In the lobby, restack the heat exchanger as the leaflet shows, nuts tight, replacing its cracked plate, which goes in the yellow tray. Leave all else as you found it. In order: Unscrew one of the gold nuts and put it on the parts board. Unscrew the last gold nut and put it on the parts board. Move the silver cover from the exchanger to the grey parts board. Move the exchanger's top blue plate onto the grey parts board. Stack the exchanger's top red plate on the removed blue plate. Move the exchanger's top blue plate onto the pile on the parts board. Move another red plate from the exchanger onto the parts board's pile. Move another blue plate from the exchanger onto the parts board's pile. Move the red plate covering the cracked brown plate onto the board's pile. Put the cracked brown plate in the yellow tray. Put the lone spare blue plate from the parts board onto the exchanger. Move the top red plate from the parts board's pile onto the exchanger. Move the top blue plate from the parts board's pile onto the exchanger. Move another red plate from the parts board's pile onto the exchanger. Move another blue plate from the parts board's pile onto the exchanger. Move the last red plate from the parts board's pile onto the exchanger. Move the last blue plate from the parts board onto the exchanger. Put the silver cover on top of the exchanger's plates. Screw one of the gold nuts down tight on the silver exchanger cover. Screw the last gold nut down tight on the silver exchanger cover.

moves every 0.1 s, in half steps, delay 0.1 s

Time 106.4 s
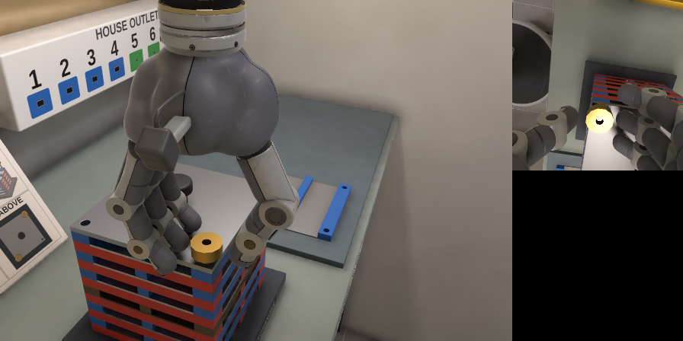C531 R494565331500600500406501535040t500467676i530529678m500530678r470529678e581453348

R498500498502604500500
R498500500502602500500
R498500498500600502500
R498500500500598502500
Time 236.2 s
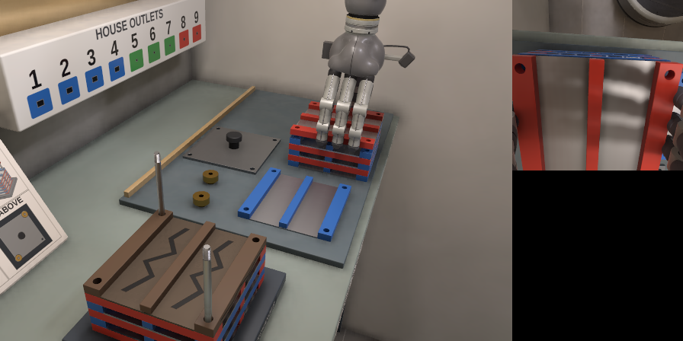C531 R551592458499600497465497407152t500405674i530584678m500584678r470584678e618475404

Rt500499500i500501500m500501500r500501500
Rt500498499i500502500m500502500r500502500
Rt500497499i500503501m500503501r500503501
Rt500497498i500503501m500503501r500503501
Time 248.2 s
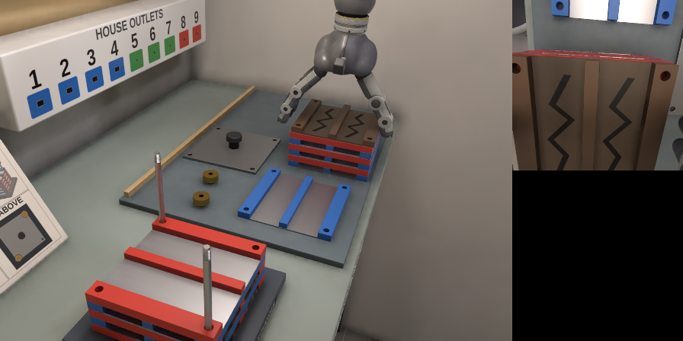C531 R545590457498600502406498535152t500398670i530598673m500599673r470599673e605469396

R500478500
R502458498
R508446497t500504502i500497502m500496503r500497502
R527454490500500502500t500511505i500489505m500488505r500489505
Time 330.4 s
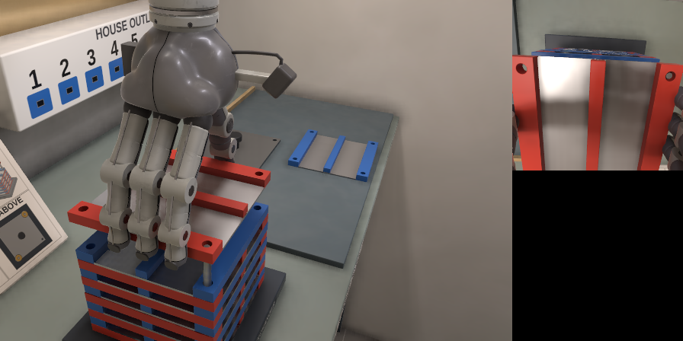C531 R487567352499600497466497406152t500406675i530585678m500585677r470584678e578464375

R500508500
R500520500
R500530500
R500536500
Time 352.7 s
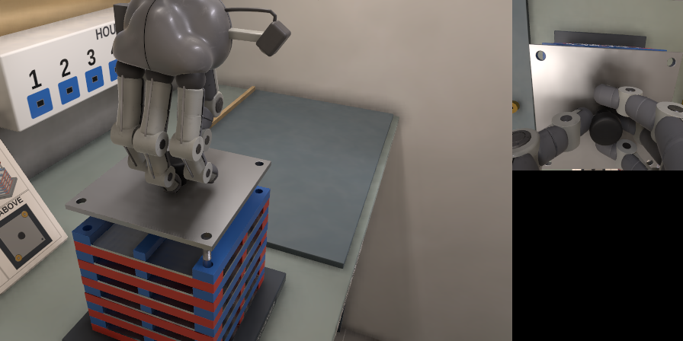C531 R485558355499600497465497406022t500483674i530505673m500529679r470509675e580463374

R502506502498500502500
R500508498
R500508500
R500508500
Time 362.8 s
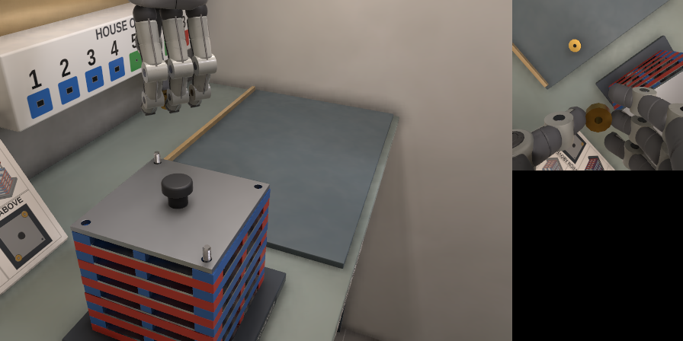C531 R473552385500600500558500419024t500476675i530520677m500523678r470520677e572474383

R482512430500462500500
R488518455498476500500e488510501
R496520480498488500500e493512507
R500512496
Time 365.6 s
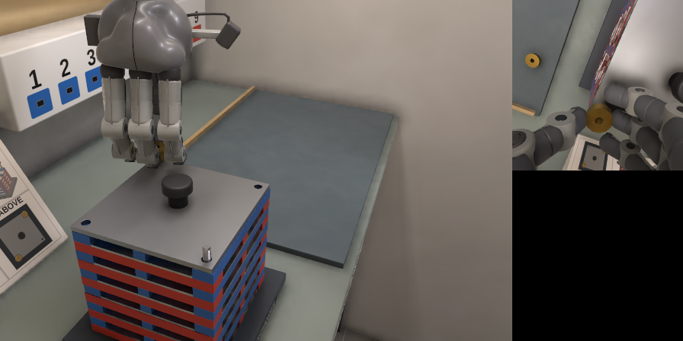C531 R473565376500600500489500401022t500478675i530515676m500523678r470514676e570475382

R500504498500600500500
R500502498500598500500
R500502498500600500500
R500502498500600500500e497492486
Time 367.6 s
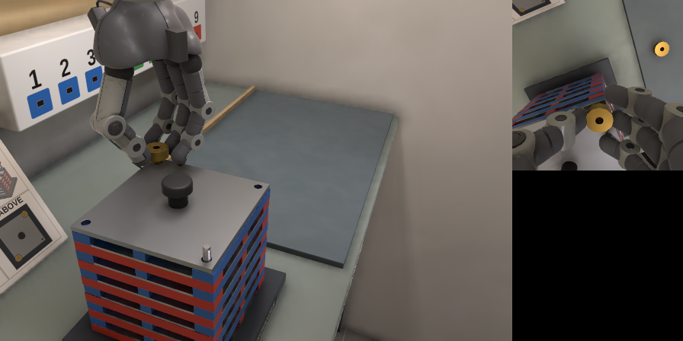C531 R473565375500600500576500565023t500478675i530515676m500524678r470513676e566465360

R500502500500604500500
R500502500500594500500t500506498m500493498
R502500500500574500500t500501500m500499500
R502500500500536500500t500499500i500501500m500501500r500501500
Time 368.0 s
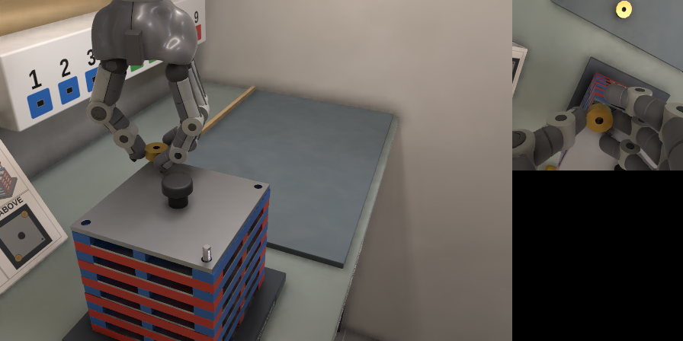C531 R473565376500600500600500491024t500477675i530515676m500524678r470513676e564465355

R502502500500488500500t500498500i500503500m500503500r500503500
R500502500500448500500t500497500i500505500m500504500r500505500
R500500500500418500500t500493500i500510501m500507500r500511501
R500498498500402500500t500492500i500511502m500504500r500512502e508504525
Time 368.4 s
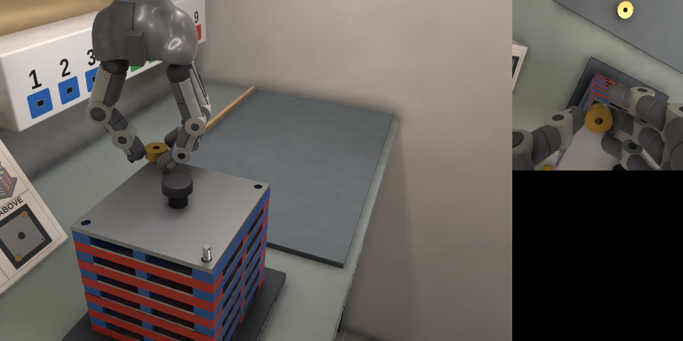C531 R473565376500600500597500523032t500473675i530520676m500528678r470518676e565465356

R502498498500396500500t500494500i500509502m500502500r500510502
R502500502500396500500t500497500i500506501r500507501
R500500500500398500500r500504501
R500500500500398500500
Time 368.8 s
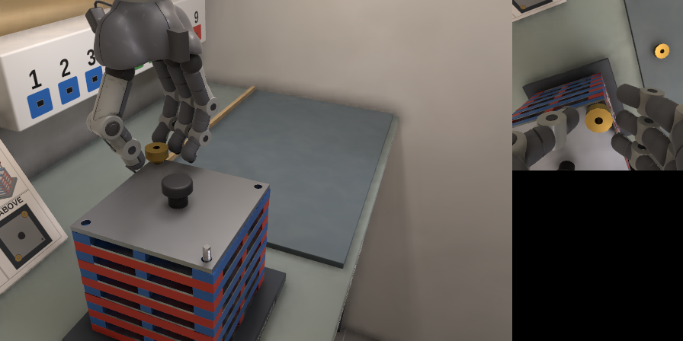C531 R473565376500600500551500586039t500468675i530529678m500530678r470529678e566466361

R502498498498398500500
R502498500498398500500e508506527
R502500500500398500500
R502500502500398500500
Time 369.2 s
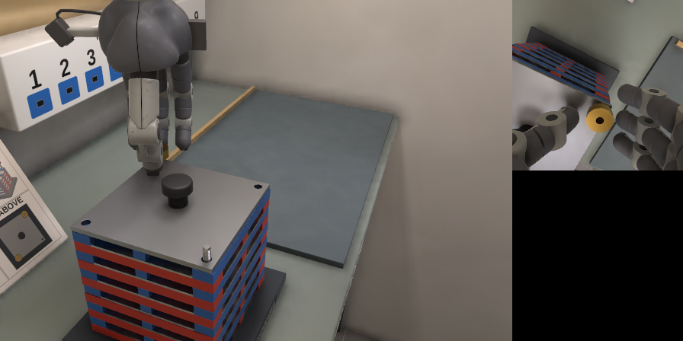C531 R473565375500600500475500597039t500468675i530529678m500530678r470530678e567467366

R500500500500398500500
R500500500498398500500e506510527
R502500502498400500500
R502500504500402500500
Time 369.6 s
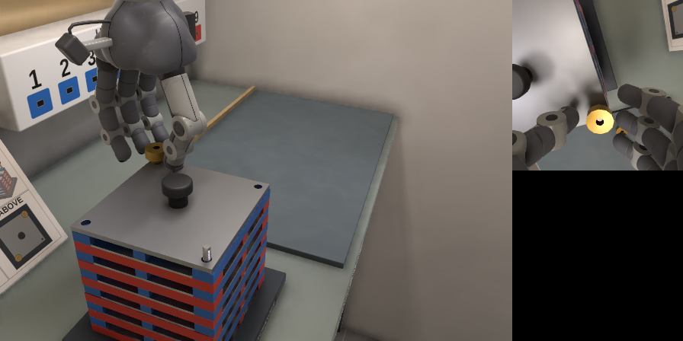C531 R474565376500600500414500550039t500468675i530529678m500530678r470530678e569469371

R500498500500402500500
R500498500500402500500
R500500502500402500500e502514522
R500500502500404498500
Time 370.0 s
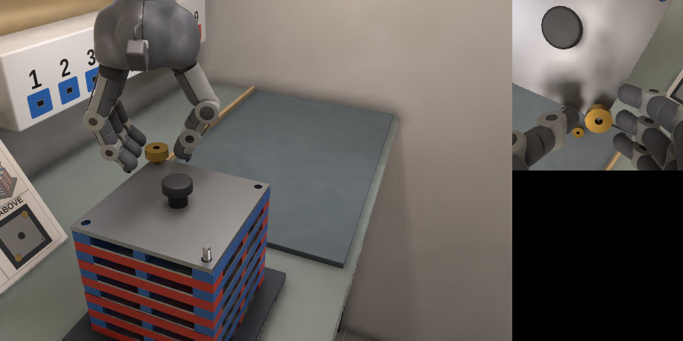C531 R474565376500600500403500477039t500468675i530529678m500530678r470530678e569471375

R500500502500404500500
R500500500500402500500
R500500502500402500500e500512520
R498500502500402500500
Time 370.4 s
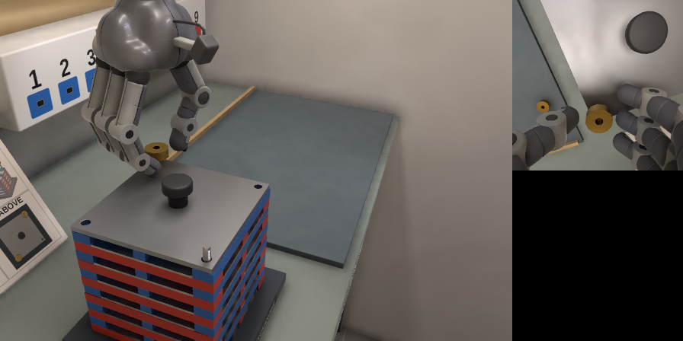C531 R473564376500600500445500417039t500468675i530529678m500530678r470530678e570473379

R498500500500402500500
R498500500500404500500
R498500500500404500500e498514518
R498500500500404500500t500501500i500499500m500498500r500498500
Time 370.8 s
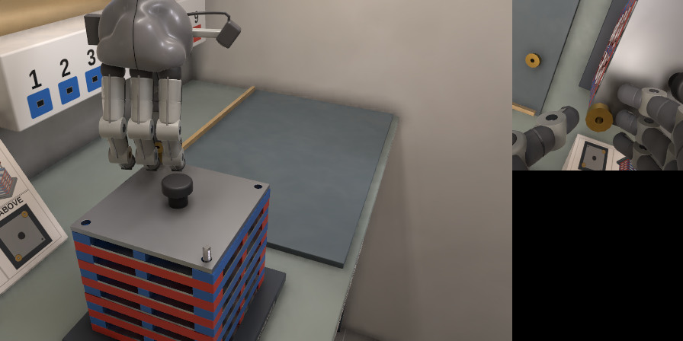C531 R473564376500600500517500401039t500468675i530529678m500530678r470530678e570476383

R500500500500416500500t500509500i500491500m500490500r500490500
R500498500500434500500t500502500i500499500m500499500r500499500
R500500498500460500500m500499500r500499500
Rt500504500i500496500m500499500r500495500
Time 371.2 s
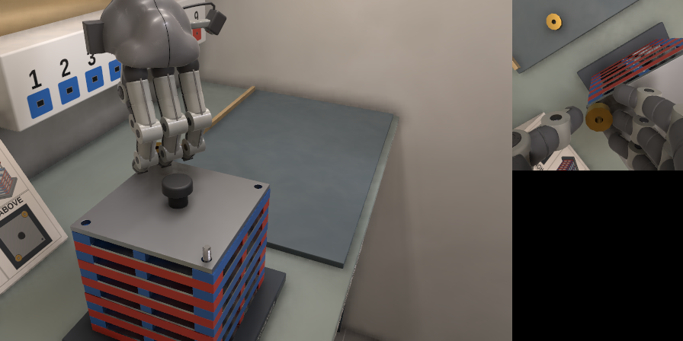C531 R473564376500600500561500421031t500472676i530526678m500526678r470525678e570477385

R500500500500498500500t500504500i500496500m500499500r500495500
Rr500495500
Rt500504500i500496500m500501500r500497500
Rt500504500i500496500
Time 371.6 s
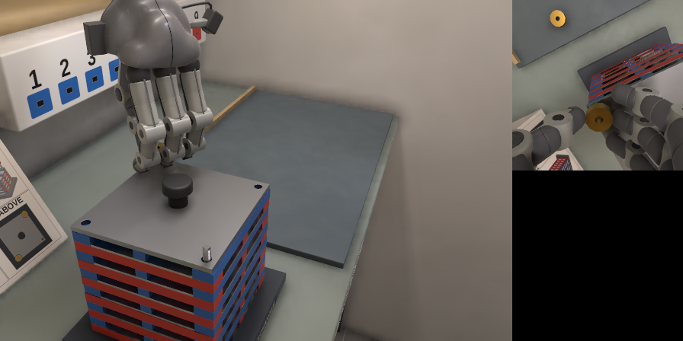C531 R473564376500600500564500423028t500475675i530522678m500526678r470521678e570477385

Rt500504499i500499500m500496499r500498499
R500500500500502500500t500508497i500497499m500493498r500495498
R502500500500522500500t500513495i500495498m500491497r500493497e500502500
R502500500500546500500m500492498r500494498
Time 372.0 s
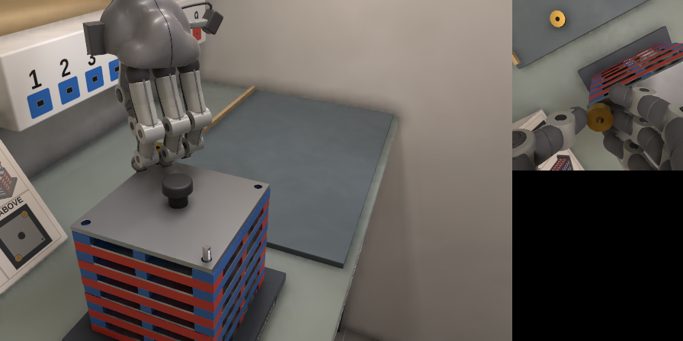C531 R473564376500600500558500418023t500478675i530518677m500525678r470516676e570477385

R502498500500568500500i500496499m500491498r500496499
R504498498500588500500m500490498
R504498498500598500500t500511496m500489497r500498500e501488488
R504498498500598500500i500499500
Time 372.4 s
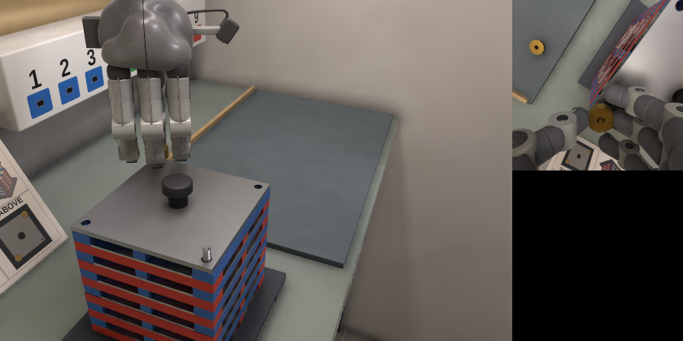C531 R473564377500600500509500400023t500479675i530515676m500525678r470512675e570476383

R502500498500598500500
R502498496500598500500i500499500m500488497
R502498496500598500500e499490486
R502500496500598500500t500511496i500499500r500499500
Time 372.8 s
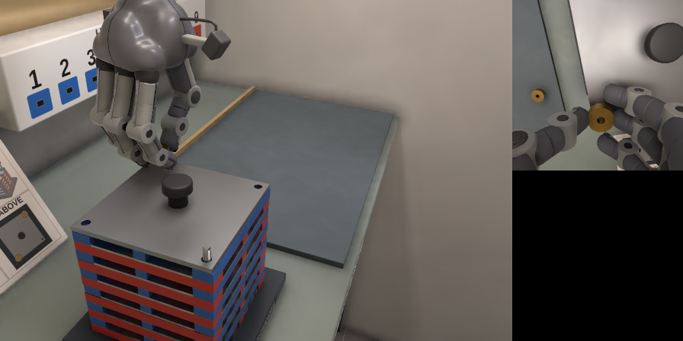C531 R474565377500600500431500428023t500480675i530514676m500525678r470511675e570472379

R500498496500598500500
R500498496500598498500
R500500496500598500500
R498498496502598500500e497492484
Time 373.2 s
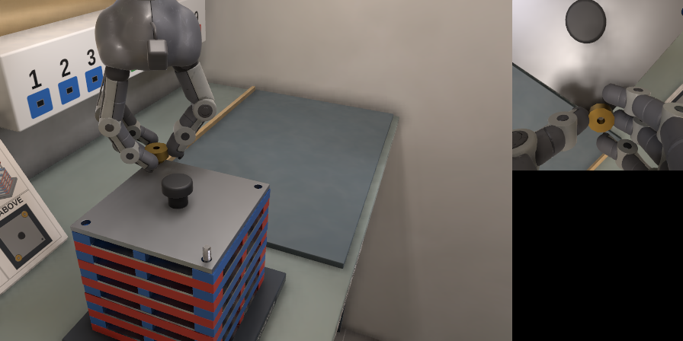C531 R474565376500600500401500486023t500480675i530513676m500525678r470510675e569471375

R498498496502598500500
R498500498500598500500
R498498498500598500500
R496500500500600500500
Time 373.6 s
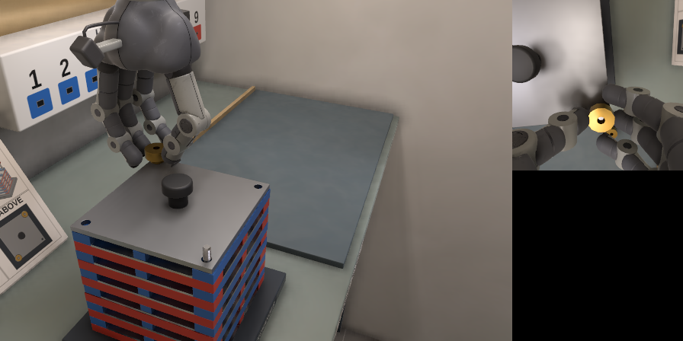C531 R474565375500600500419500558023t500480675i530513676m500526678r470510675e569468371

R496500500500602500500
R498498500500602500500e495494484
R498500500500602500500t500510497
R498500502500602500500
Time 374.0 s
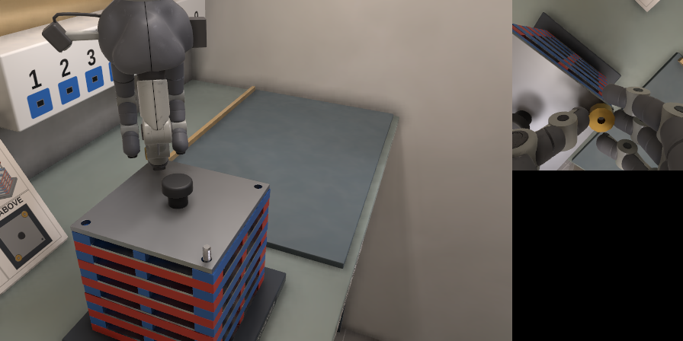C531 R473565375500600500493500600023t500480675i530513676m500526678r470510675e567467365

R498498502500604500500r500501500
R498500502500604500500t500509497r500501501
R500500502500602500500t500508498i500501501m500489498e497496484
R500500504502602500500t500507498i500502501m500490498r500501501
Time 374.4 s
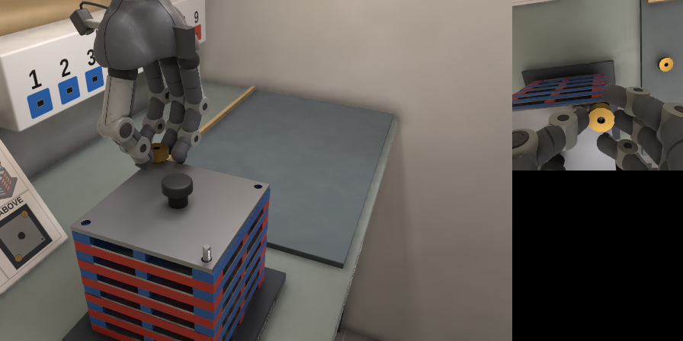C531 R473565375500600500567500575023t500479675i530513676m500526679r470511676e566466361

R500500504502602500500t500506498r500501501
R500500502500604500500t500505499i500502501m500492498r500502501
R502500502500596500500t500503499i500501500m500495498r500501500
R502500502500576500500t500501500i500499500m500499500r500500499e499498490
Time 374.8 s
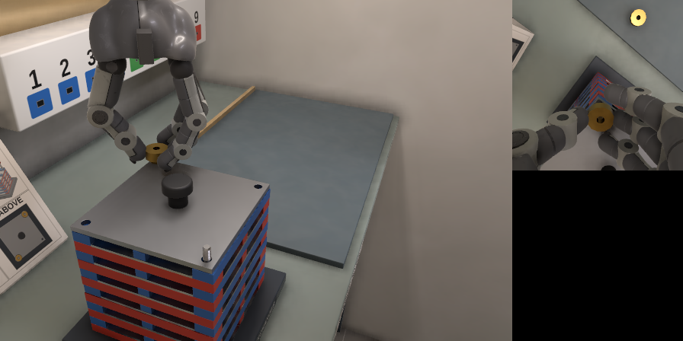C531 R472565376500600500600500507024t500478676i530515677m500525679r470513677e564465356

R502500502500548500500t500499500i500500499m500501500
R502500500500500500500t500498500i500502500m500503500r500502500
R500500498500454500500t500497500i500504500m500504500r500504501
R500500498500422500500t500495500i500507501m500505500r500508501
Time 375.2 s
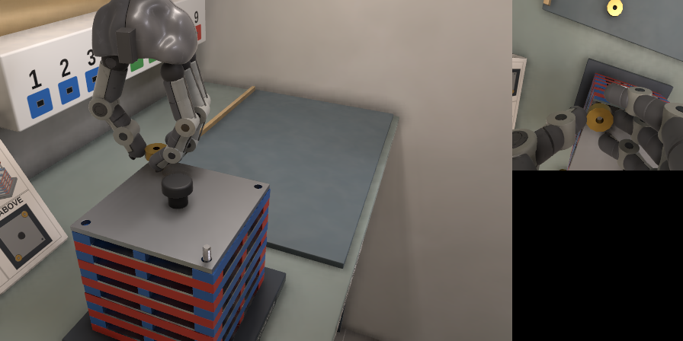C531 R473564376500600500600500503029t500476676i530517677m500528679r470514676e565465356

R502502500500404500500t500490499i500512501m500506499r500514501
R502500498500398500500t500492499m500502499r500513501
R500500498500396500500t500495500i500508501m500500499r500510501e508504525
R500500498500396500500m500498500
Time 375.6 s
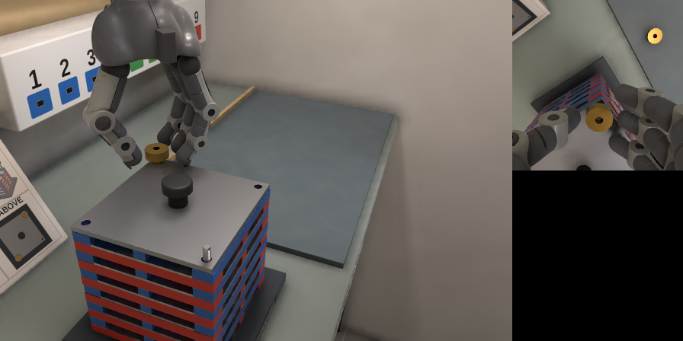C531 R473565375500600500570500572041t500468676i530528678m500532678r470527678e566466360

R502500500500398500500
R504498498498398500500
R502500498498398500500r500501500
R502500502500398500500e506508527
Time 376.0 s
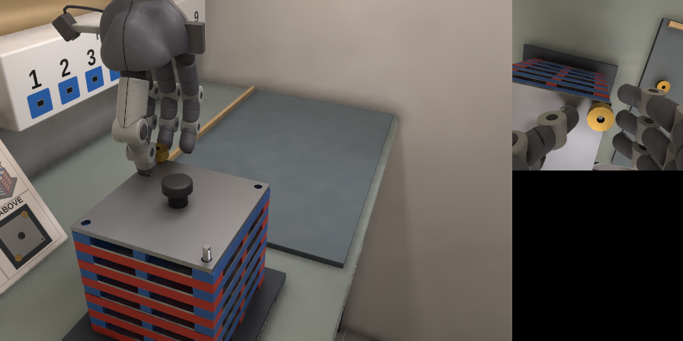C531 R473565375500600500498500600040t500467676i530529678m500530678r470529678e567466365

R502500500500398500500
R502500500500398500500
R502500500500398500500
R502500502500400500500
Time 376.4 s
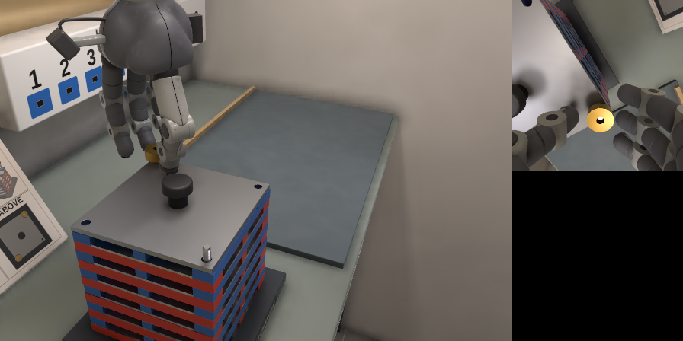C531 R474565375500600500427500569040t500467676i530529678m500530678r470530678e568468369

R502500502500402500500e504510524
R502500502498402498500
R500500502500402498500
R500500502500402500500
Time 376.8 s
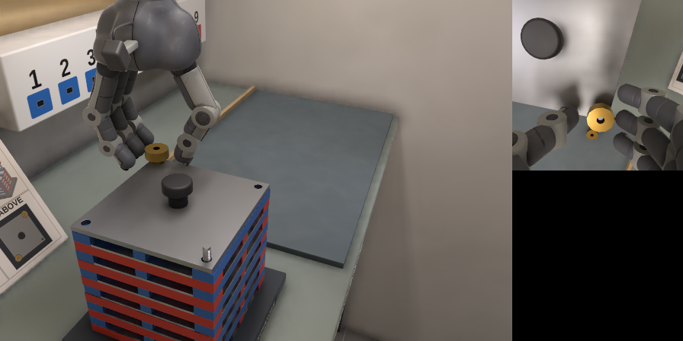C531 R474565376500600500400500500040t500467676i530529678m500530678r470530678e569470374

R500500502500404500500
R500500502500404500500e502514522
R498500502500402500500
R500500502500402500500
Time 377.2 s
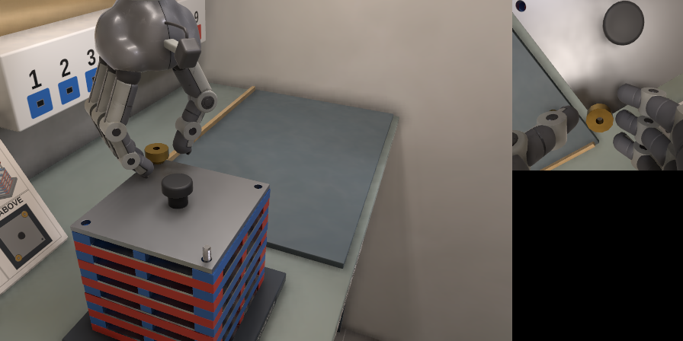C531 R474565376500600500428500431040t500467676i530529678m500530678r470530678e570472379

R498498502500402500500
R498500500500402498500
R498502500500404498500e498516520
R498500500500404500500
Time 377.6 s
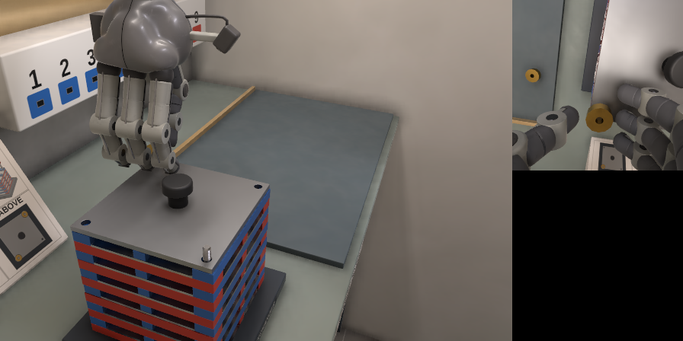C531 R473565376500600500495500400040t500467676i530529678m500530678r470530678e570475382

R500500500500404500500
R498500500500412500500t500509500i500491500m500491500r500492500
R498500500500430500500t500503499i500499500m500499500r500499500
R498500500500454500500t500508498i500496499m500496499r500496499
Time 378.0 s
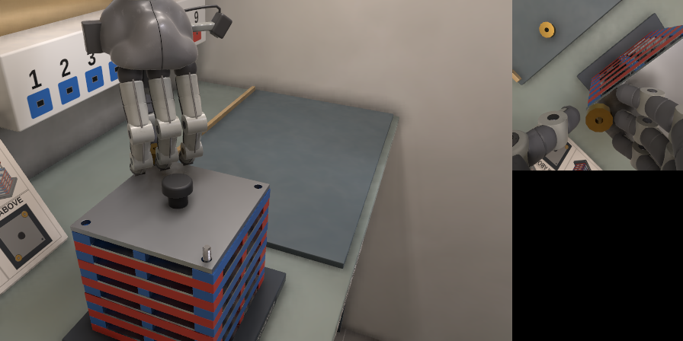C531 R473565376500600500557500418031t500472676i530525678m500526678r470526678e570477385

Rt500506500i500494500m500499500r500495500
Rt500504500i500495500m500499500r500495500
R500500500500500500500t500503500i500496500
R502500500t500501500i500499500m500499500r500501500
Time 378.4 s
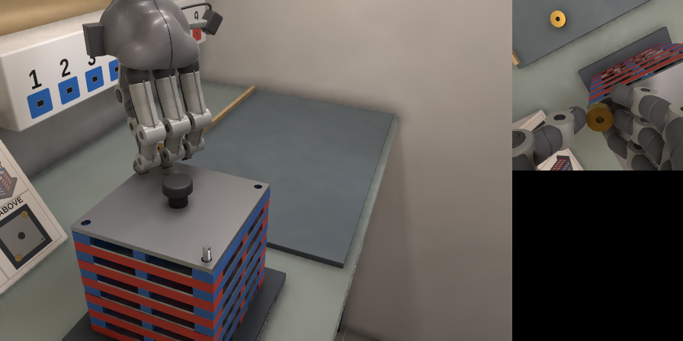C531 R473565376500600500564500423027t500476676i530521678m500526678r470522678e569477385

Rt500506498i500497499m500496499r500498499
R500500500500514500500t500511496i500495498m500493498r500495498
R500500500500536500500t500514495i500493498m500492498r500493498e500500500
R502500500500560500500t500512496
R504498500500580500500t500512496i500496499m500491497r500496499
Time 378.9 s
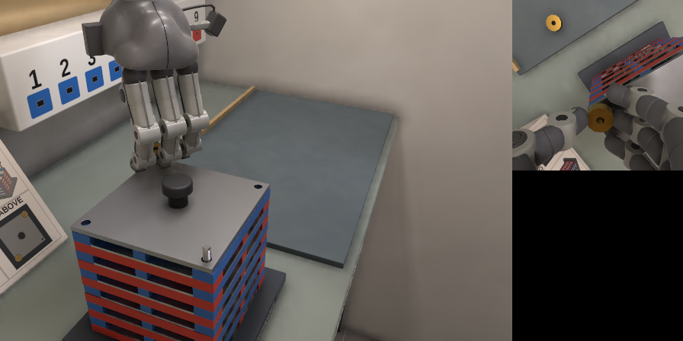C531 R473565377500600500548500412023t500479675i530516676m500525678r470518676e570477384

R504498498500594500500m500489497
R504500498500598500500i500498500r500498500e501490488
R504498496500598500500
R502498496500598500500i500499500m500488497
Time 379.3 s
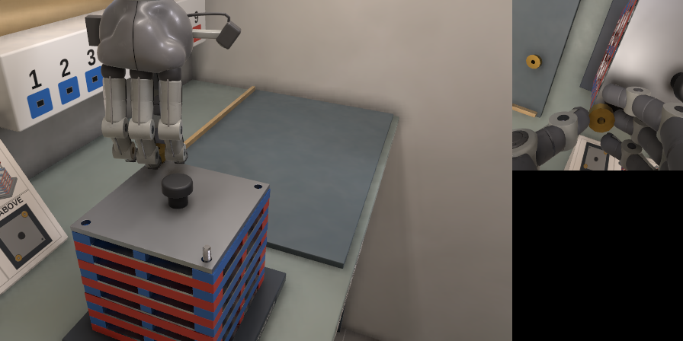C531 R473565377500600500479500402023t500480675i530513676m500526678r470515676e570474381

R502498496500598500500t500511496r500499500
R502498496500598500500t500512496i500499500e499490484
R500500496500598500500
R500498496502598500500
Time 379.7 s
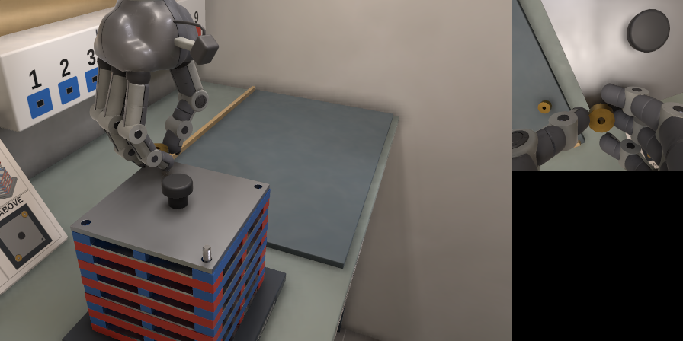C531 R474565376500600500417500444022t500480675i530512676m500526678r470514676e570472377

R498498496502598500500t500510496
R498500496500598500500t500509497i500501500m500490497r500501500e497492486
R498500498500596500500t500507498i500502501m500491498r500502501
R498500498500596500500t500506498
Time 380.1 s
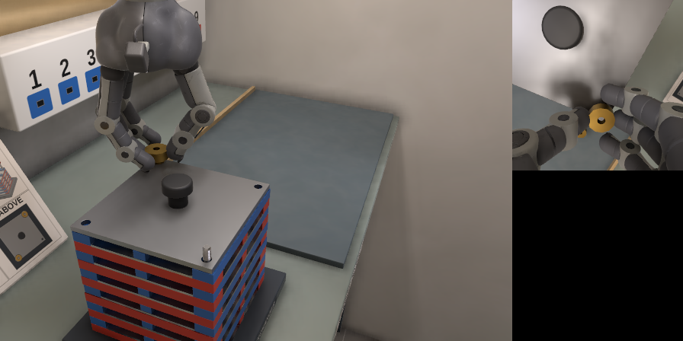C531 R474565376500600500400500507023t500480675i530512676m500526678r470514676e569470374

R498500498500598500500i500502501r500502501
R498500500500600500500t500505498i500502500m500492498
R498500500500602500500r500502500e495494484
R498500500502602500500t500504498
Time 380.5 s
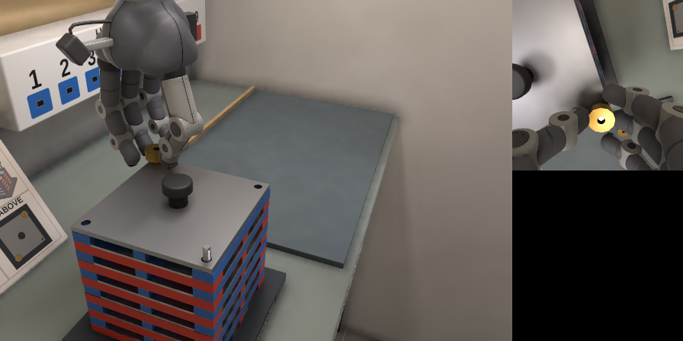C531 R474565375500600500432501574023t500480676i530514677m500526679r470516677e568468369

R498500500502604500500t500506498m500491498r500501500
R498500500500604500500t500509497i500499500m500490497r500499500
R498500502500602500500t500512496i500497499m500488497r500497499
R500500502500602500500e497496484
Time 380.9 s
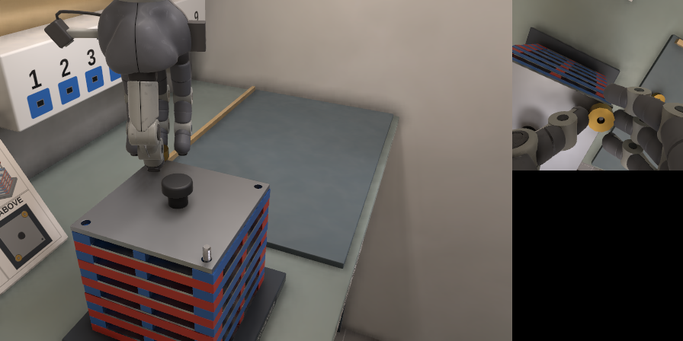C531 R473565375500600500515500599023t500479675i530514677m500526679r470517677e566466363

R500500502502602500500
R500500504500604500500t500510497m500489497r500499500
R502500504500604500500t500508497i500501500m500490497r500500501
R502500504500602500500t500507498i500501501m500491498r500501501
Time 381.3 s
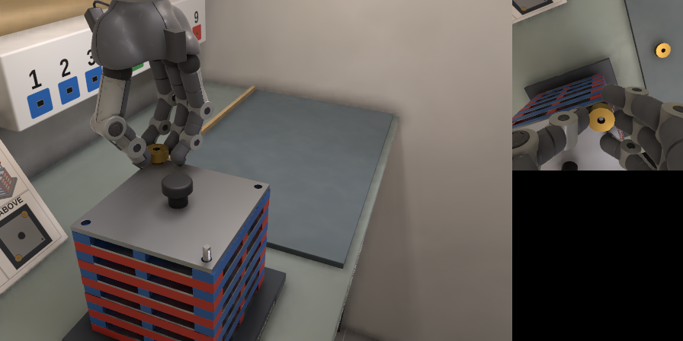C531 R472565375500600500581500558023t500480676i530512676m500526679r470514676e565466359

R502500504502600500500t500506498m500493498e497496486
R504500502502586500500t500502499m500497499
R504500502500564500500t500499500i500499499m500501500r500500499
R502500500500518500500t500499500i500501499m500502500r500502499
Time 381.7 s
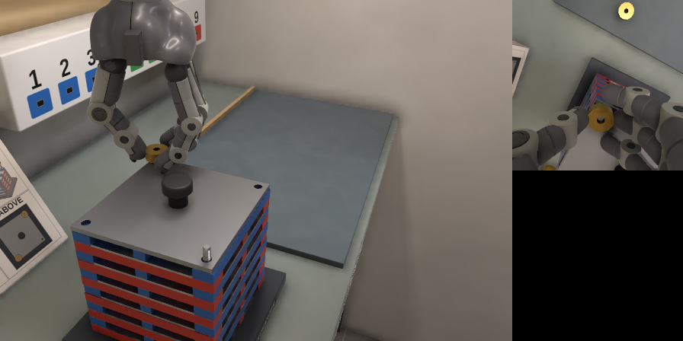C531 R472565376500600500600500492024t500478676i530513677m500526679r470515677e564465355

R502500500500470500500t500498500i500503500m500503500r500503500
R502500500500432500500t500497500i500505500m500504500r500505500
R502500498500410500500t500490499i500513501m500508499r500511501
R500500496500400500500t500489499i500513501m500504499r500511501
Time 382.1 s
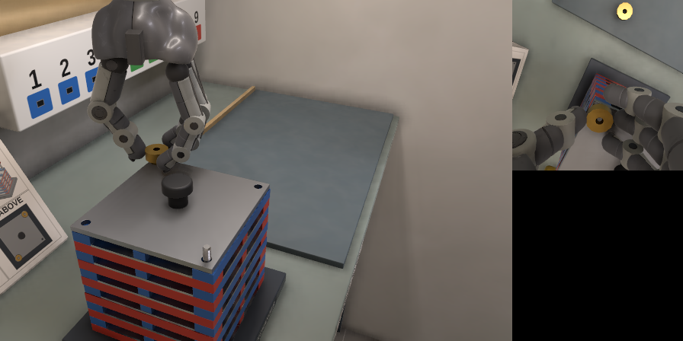C531 R473565376500600500598500522031t500475676i530516676m500529679r470518676e565465358

R500500498500396500500i500511502m500500499r500509502e506506525
R502500498500396500500t500497500i500506501m500497500r500505501
R502500498500398500500r500503501
R502500496500398500500
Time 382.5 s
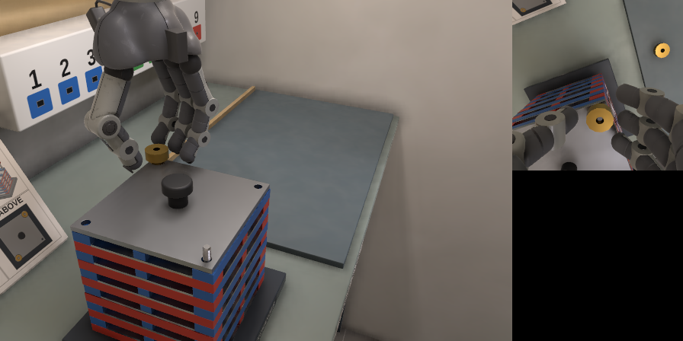C531 R473565376500600500561500579042t500466675i530528678m500531678r470528678e566466361

R502500500500398498500i500501500
R502500502498398498500t500501500e506508529
R502500500498398500500
R504500502500398500500
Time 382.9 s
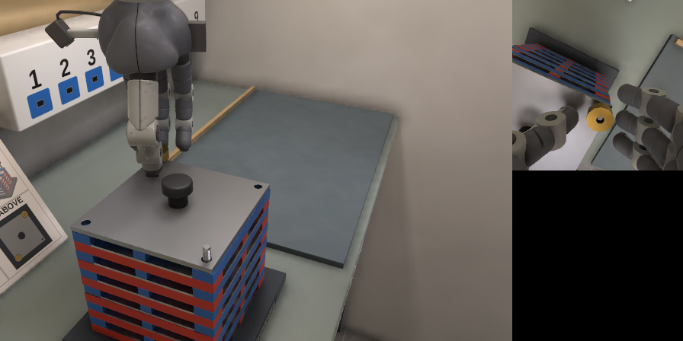C531 R473565375500600500486500599040t500467676i530530678m500530678r470530678e567467366

R502498500500398500500
R500500500500400500500
R502502502498400500500e504512526
R502500502498402498500
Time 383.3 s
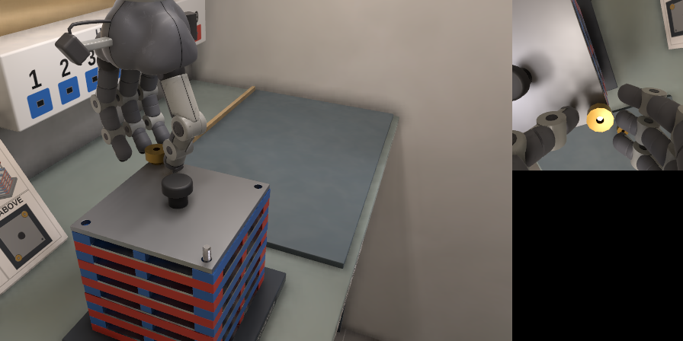C531 R474565375500600500415500552039t500468675i530530678m500530678r470530678e569469372

R500498504500404500500
R500500500500402500500
R502500502500402500500e504512522
R500500502500402500500
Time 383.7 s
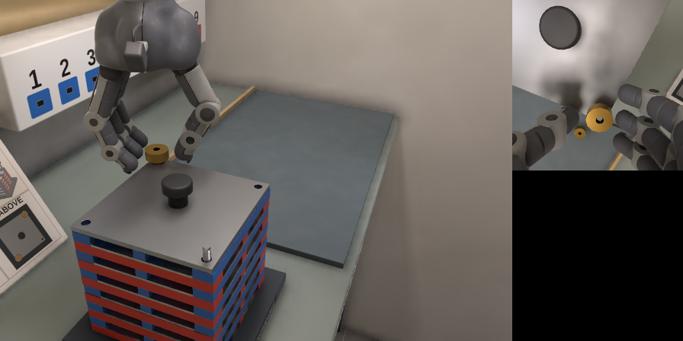C531 R474565376500600500402500479039t500468675i530530678m500530678r470530678e570471376

R500500504500404500500
R498500500500404500500
R498500502500402500500e500514520
R498500502500402500500
